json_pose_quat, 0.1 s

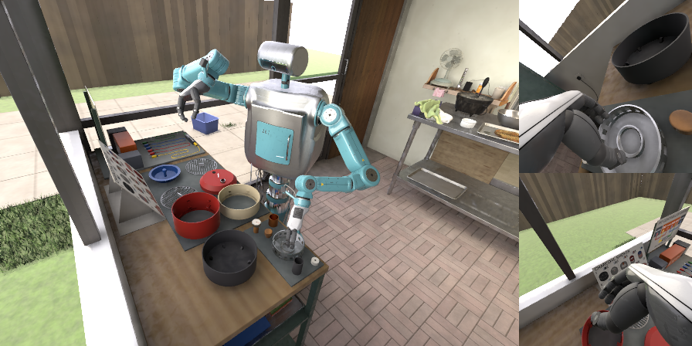R 518 -157 493, 56 39 -73, 24 -92 -31, 26, tips 15 26 124, 21 67 125, 4 67 125. L 467 278 78, 0 0 -100, -97 -25 0, 61, tips 15 -9 125, 21 -85 126, 4 -85 125. Base. Camera 1152 496 832, -73 -40 -55, -51 86 5
{"right": {"position": [0.518, -0.157, 0.493], "rotation": [0.187, -0.928, -0.064, -0.316], "gripper": 0.026, "thumb": [0.015, 0.026, 0.124], "index": [0.021, 0.067, 0.125], "middle": [0.004, 0.067, 0.125]}, "left": {"position": [0.467, 0.278, 0.078], "rotation": [0.000, 0.790, -0.613, 0.001], "gripper": 0.061, "thumb": [0.015, -0.009, 0.125], "index": [0.021, -0.085, 0.126], "middle": [0.004, -0.085, 0.125]}, "base": [0.000, 0.000, 0.000]}

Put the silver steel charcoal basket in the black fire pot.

{"right": {"middle": [0.004, 0.068, 0.125]}, "left": {"position": [0.466, 0.270, 0.055], "rotation": [0.000, 0.790, -0.613, 0.002], "gripper": 0.062, "thumb": [0.015, -0.008, 0.125], "middle": [0.004, -0.086, 0.125]}}
